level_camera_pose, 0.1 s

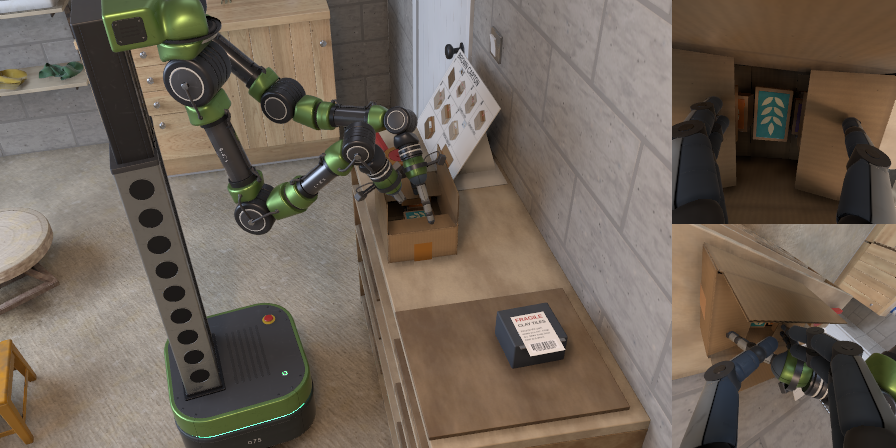R 61 976 1385, 13 74 66, -60 -47 65, 12, tips 0 -15 146, 12 14 147, -12 14 147. L 156 1091 1472, 22 98 0, 11 -3 -99, 126, tips 0 76 145, 12 -74 147, -12 -70 148. Base. Camera 1193, -5 61 79, 100 8 0
R515744596513574566440453565012t500500500i500500500m500500500 L539773618522598500511497401126t500500500i500500500m500500500 B500500500

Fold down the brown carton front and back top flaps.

R504748598524570567442455568012 L539775618521598503511500401126t500498501m500502501
